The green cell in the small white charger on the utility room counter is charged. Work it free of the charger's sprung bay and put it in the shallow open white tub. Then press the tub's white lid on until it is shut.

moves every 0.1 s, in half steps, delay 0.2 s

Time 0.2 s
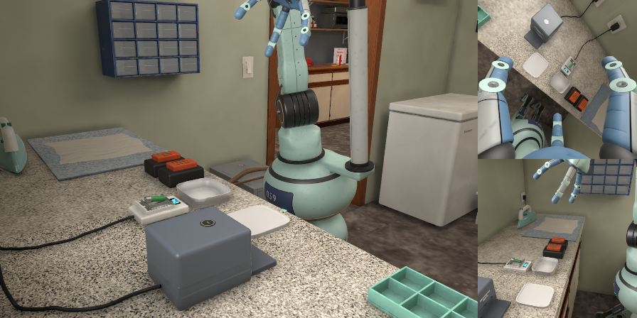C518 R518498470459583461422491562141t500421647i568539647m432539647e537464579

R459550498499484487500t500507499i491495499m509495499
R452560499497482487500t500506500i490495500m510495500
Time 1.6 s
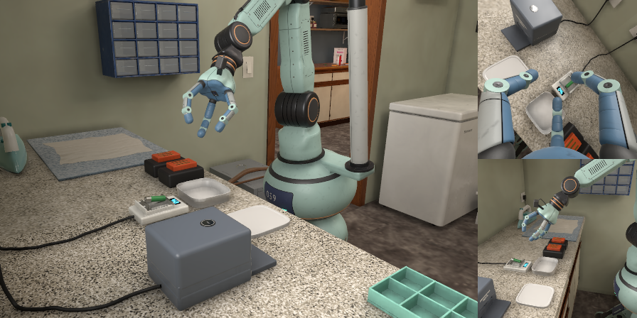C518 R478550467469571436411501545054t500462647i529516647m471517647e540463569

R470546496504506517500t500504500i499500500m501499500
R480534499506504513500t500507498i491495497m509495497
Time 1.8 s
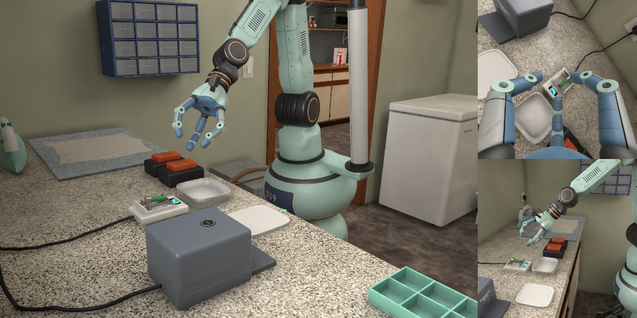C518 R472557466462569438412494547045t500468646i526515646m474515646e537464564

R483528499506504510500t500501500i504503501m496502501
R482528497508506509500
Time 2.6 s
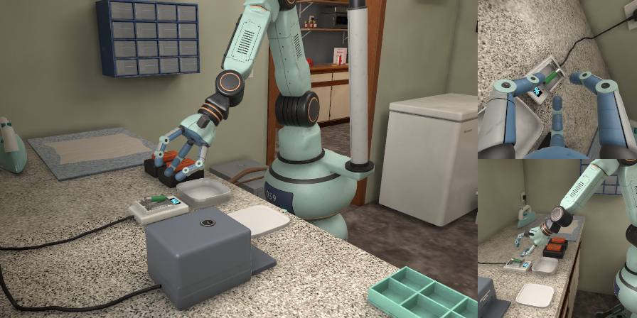C518 R459575465441567455421465551045t500469646i527515647m473515646e526470547

R497504500503500503500
hold
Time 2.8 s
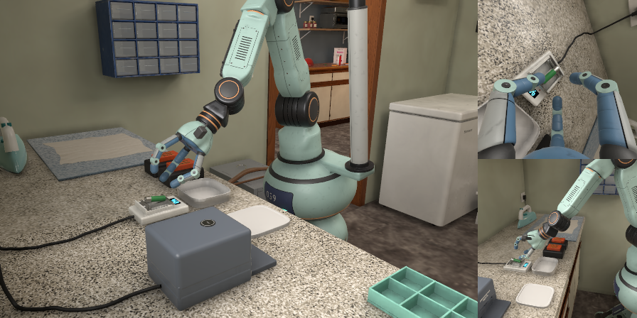C518 R458576465440567457422463550045t500469646i527515647m473515646e525471545

hold
R495510494t500504500i495497499m504498500
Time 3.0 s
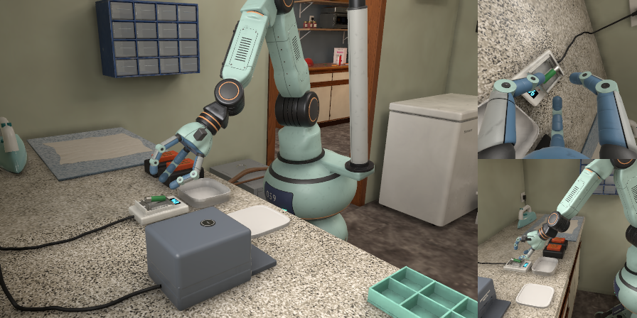C518 R458576465440567456422463550045t500469646i527515647m473515646e525471545

R487518488i495497499
R483524483t500504500i495497500
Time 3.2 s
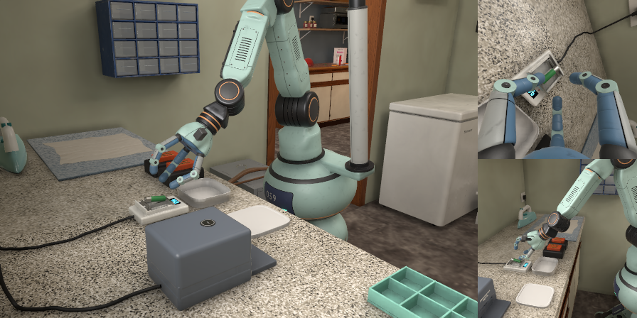C518 R458578464440567456422463550042t500471646i525514647m475514646e525472544

R481526482t500501500i499500500m501500500
R483524483t500504499i495497498m505497498
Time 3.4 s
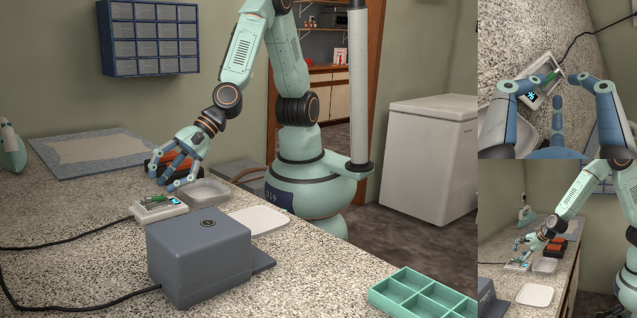C518 R456580463440567456422463550037t500473646i522513646m477513646e523474541

R484522485t500502500i499500500m502499500
R487520488t500502499i497498499m503498499
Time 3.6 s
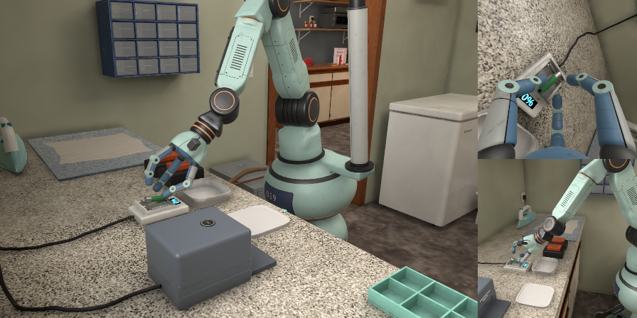C518 R454583460440567457422463550033t500475646i520512646m479512645e521476538

R489512491t500505499i494496498m506497498
R496508495t500501500i499499500m501500500
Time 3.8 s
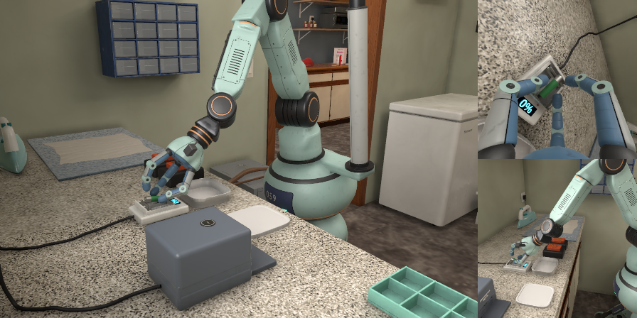C518 R453584459440567457422463550032t500475646i520512646m479512646e519477536

Rt500503499i497498499m503498499
Rt500497501i505503502m496502502
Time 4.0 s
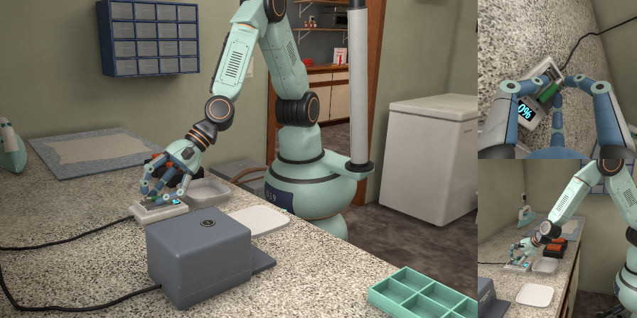C518 R452585459440567457422463550025t500478645i517510645m482510644e518478535

Rt500503501i499499502m502499502
Rt500508502m506496502
Rt500509501m503498501
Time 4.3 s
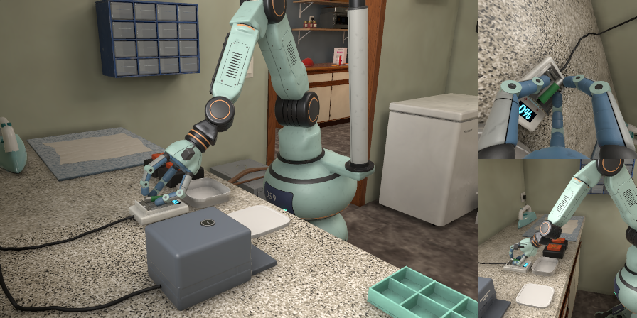C518 R452585459440567456422463550028t500477645i518511645m481511645e518478535

R500498500t500505500i495497500m505497500
Rt500502499i497498499m503498499
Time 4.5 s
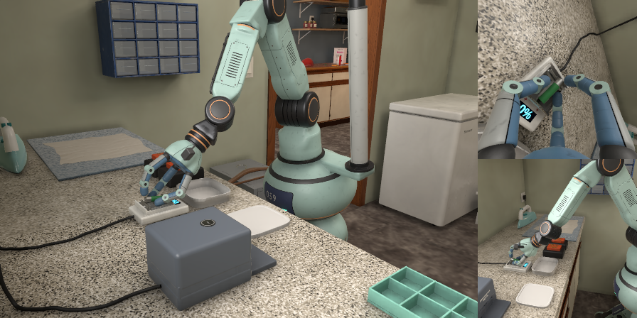C518 R452585459440567456422463550021t500482647i517510647m484509647e518478535

Rt500504497i493496496m508495496
Rt500508496i491495495m511493494
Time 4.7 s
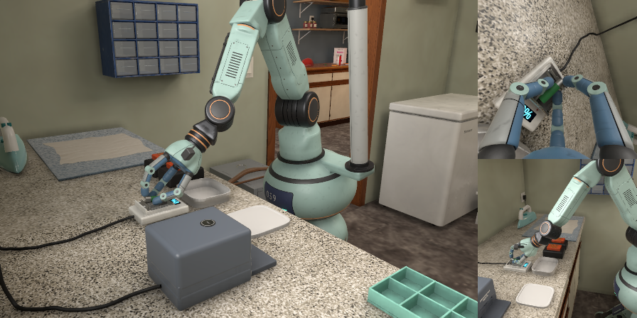C518 R452585459440567456422463550017t500485647i515508647m485509647e518478535

Ri491495495
Ri493496497
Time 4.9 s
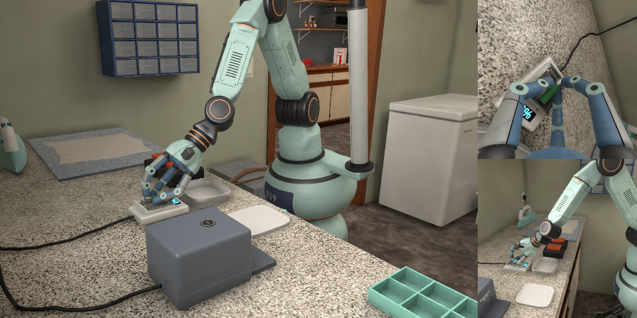C518 R452585459440567456422463550013t500485646i512507645m487508646e518478535

Ri495497498m508493495
Ri495497497m509492494
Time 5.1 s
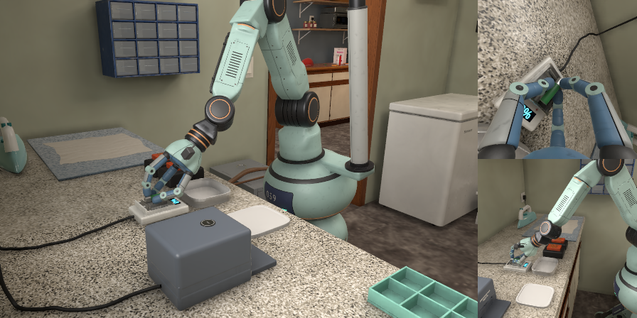C518 R452585459440567456422463550011t500486646i511506644m488508646e518478535

hold
hold
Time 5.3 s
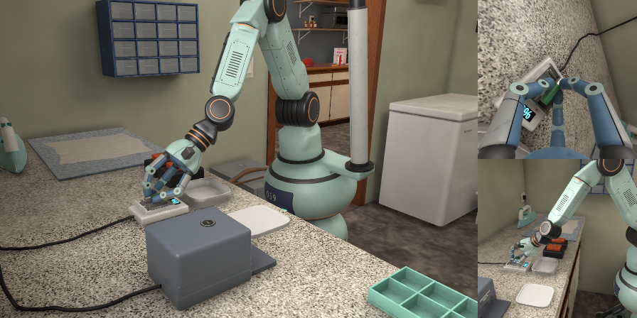C518 R452585459440567456422463550011t500486646i511506644m488508646e518478535

R500492500t500507497i495497498
R501482502
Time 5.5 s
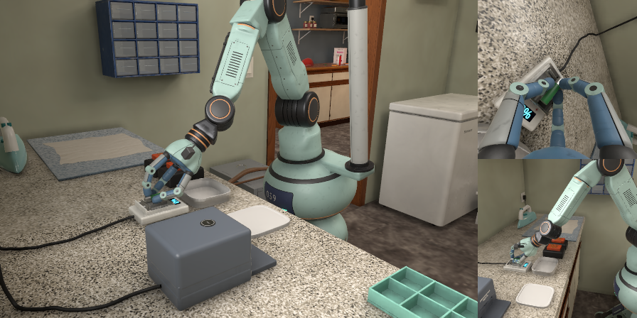C518 R452585459440567456422463550011t500486646i511506644m488508646e518478535

R503472503t500505498i501500501m505493497
R505466506500500497500i502501501m504492497
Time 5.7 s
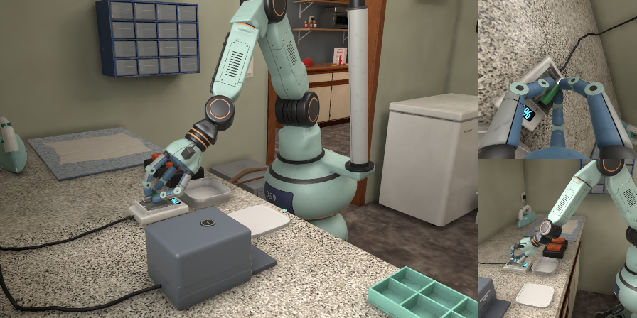C518 R452584459440567456422463550010t500486646i509505644m488508646e519477537

R512458514503500495500
R522454523505500493500t500506497m505492496
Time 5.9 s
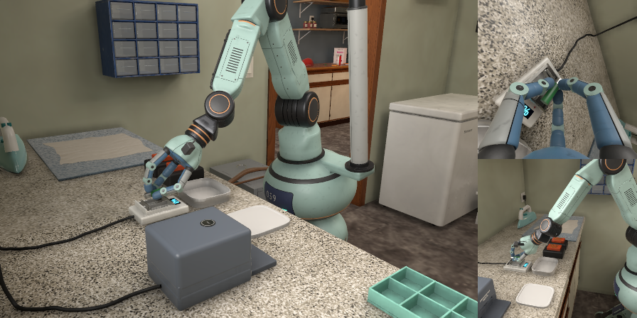C518 R453581459440567456422463550010t500486646i509505644m488508646e521475539

R540468540509500489500i497499498
R554486556511502485500t500507497i496498498m506492496
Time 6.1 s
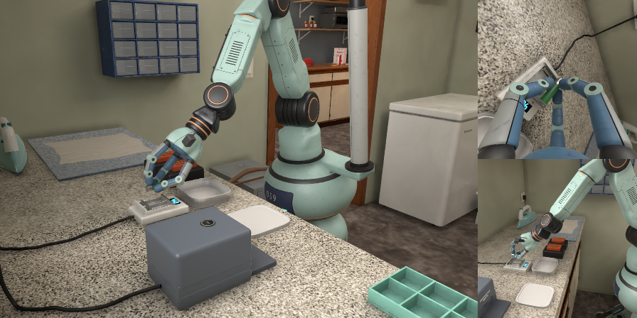C518 R454576461441569457421464550011t500485646i510505644m487507646e524472544

R563498564512500484500t500507496i495498497m507491495
R565506566512500484500t500508496i496498498m508491494
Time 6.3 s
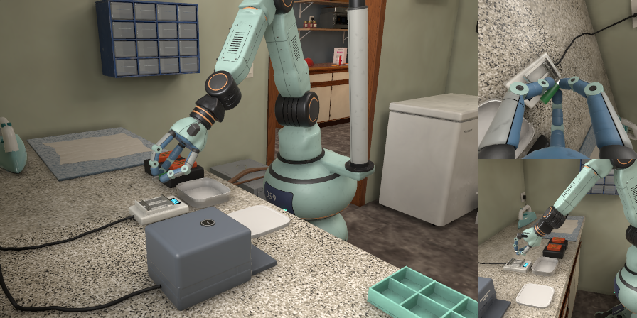C518 R459573466444573460420466549010t500486646i510505644m487507646e528469549

R560518560512500484500i497498499
R549532550511500485500i498498499m508491494
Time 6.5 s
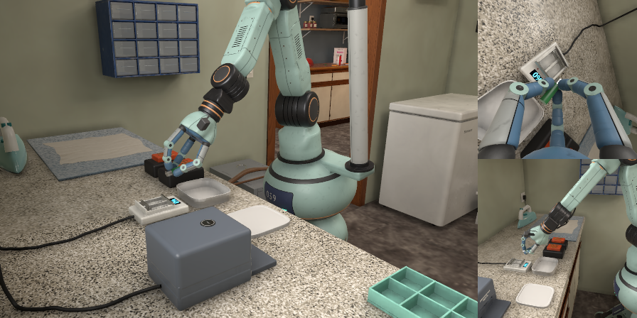C518 R466573473448577463418468547009t500486646i508505643m487507646e531467555

R534540536508500491500
R522540523505502493500
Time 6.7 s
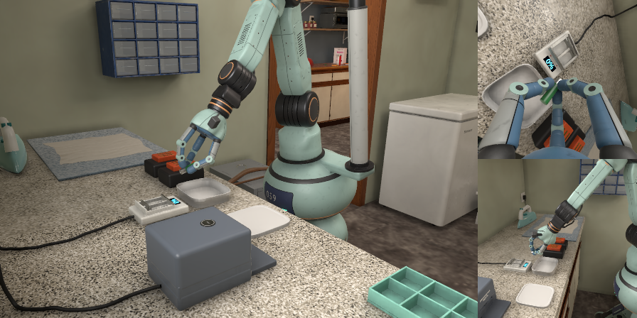C518 R474576481454582466416471546009t500486646i508504643m487507646e533466558

R512524511
R503510503
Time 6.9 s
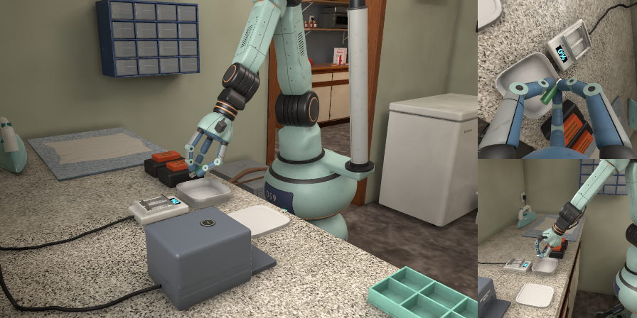C518 R476579483455583467415472545009t500486646i508504643m487507646e533466557

hold
Ri499499499m507490494
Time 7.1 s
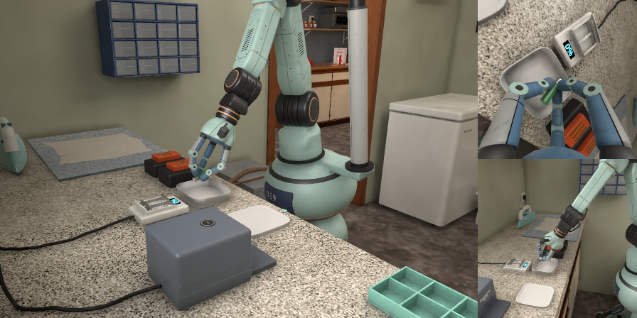C518 R477581484456584468415473546009t500486646i508504643m487507646e533466557

R500502500
R500514500
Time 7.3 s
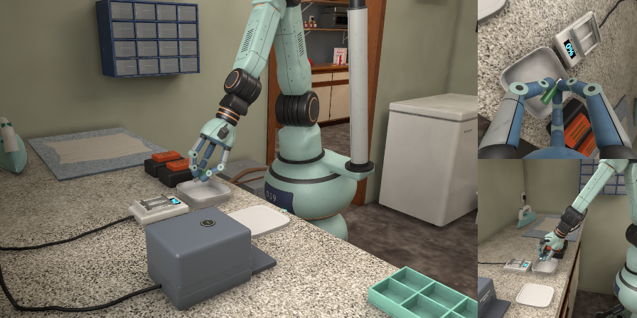C518 R476582484456584468415473546009t500486646i508504643m487507646e533466557

R500528500
R499534498i500498500m508490495
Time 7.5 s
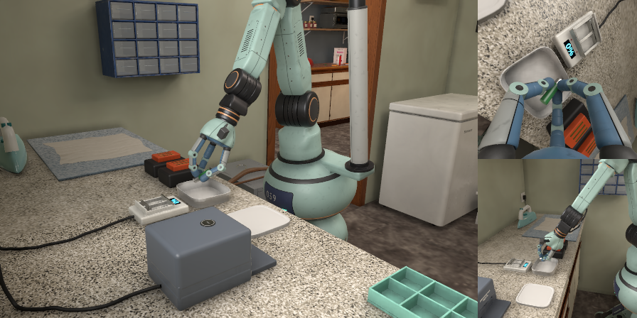C518 R476582484456584468415473546009t500486646i508504643m487507646e532467556

R499536498
R500530497
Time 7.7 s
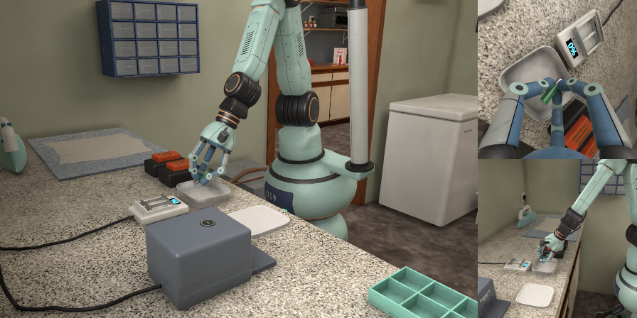C518 R476586484456584468415473546009t500486646i508504643m487507646e530468553

R502522499t500506497i500499500m506493496
R500510500t500502499i499500500m502497499
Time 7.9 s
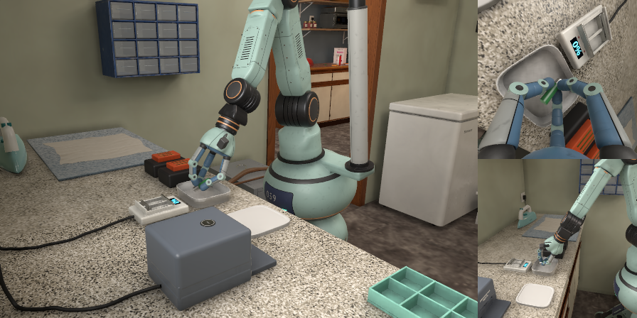C518 R476590484456584469415473546009t500486646i508504643m487507646e528469550

Rt500499500i501501500m499501500
Rt500497500i503502500m497502500
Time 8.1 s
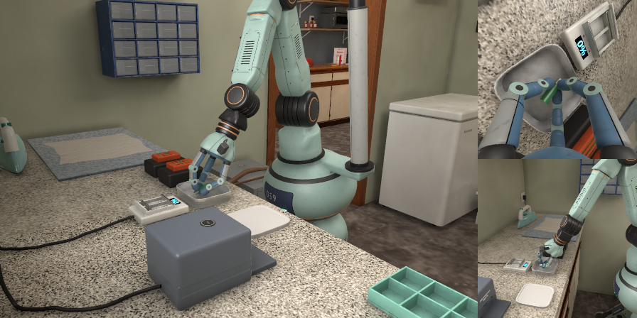C518 R476592483456584469415473546009t500485646i508503643m487507646e528469549

Rt500495500i505503500m496502500
Rt500493500i507505502m494503500
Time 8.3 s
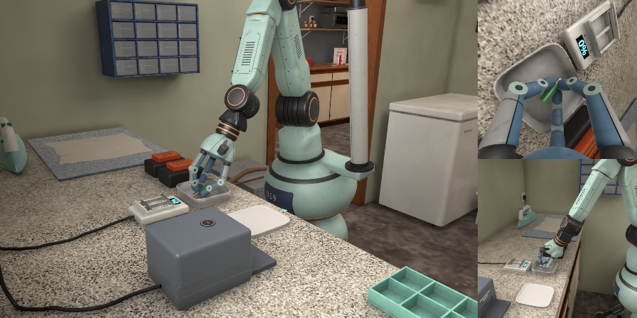C518 R476592483456584468415473546011t500484646i509504643m486508647e528469549

R500500500t500495500i507505503
Ri506505503m497502500
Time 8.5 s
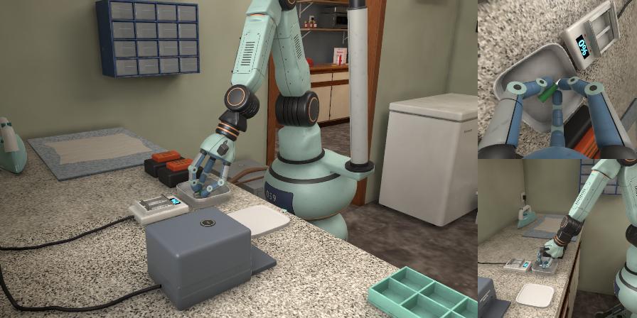C518 R476592483456584468415473546017t500481646i512506643m484509646e528469549

Ri505503502
hold
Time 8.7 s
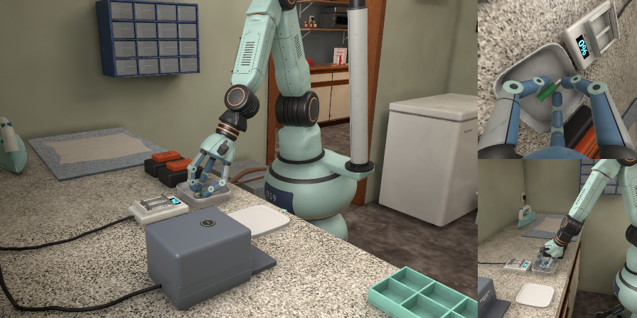C518 R476592483456584468415473546026t500477646i516509645m481511646e528469549

hold
R499484498497500503500
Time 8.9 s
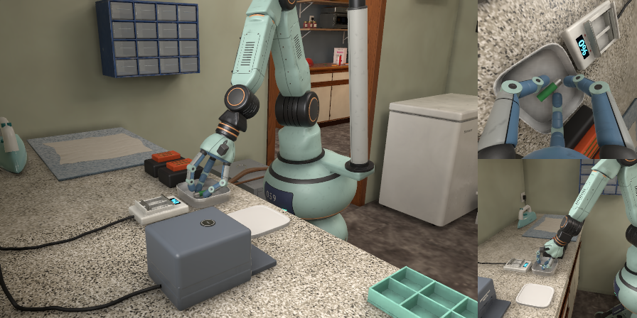C518 R476592483456584468415473546028t500477646i518511646m480511646e528469549

R496468495493500504500
R496464493493496504500
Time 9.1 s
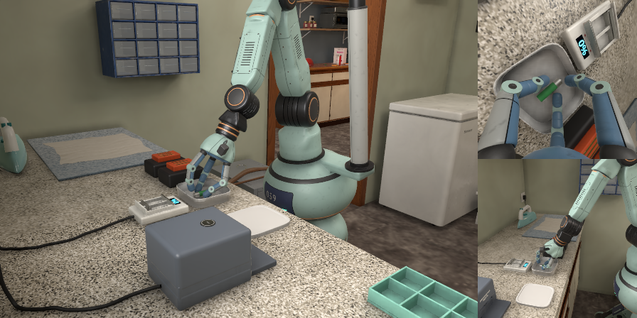C518 R476591483456584468415473546029t500477646i519511646m480511646e528469550

R497462487493490504500t500494500i506504500m494503500
R497462479490484504500t500493500
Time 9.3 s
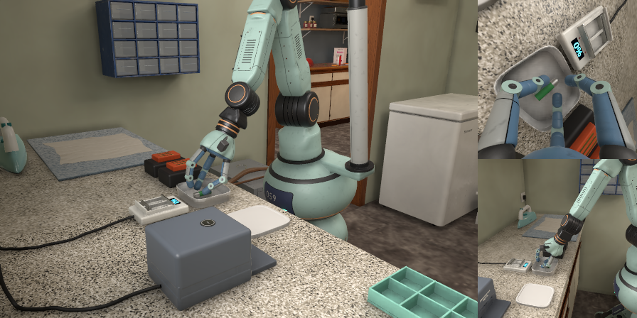C518 R476587483455582466416473546029t500477646i519511646m480511646e530468553

R499462474489478502500m495503500
R502462472490472501500t500491500i508505500m492505500
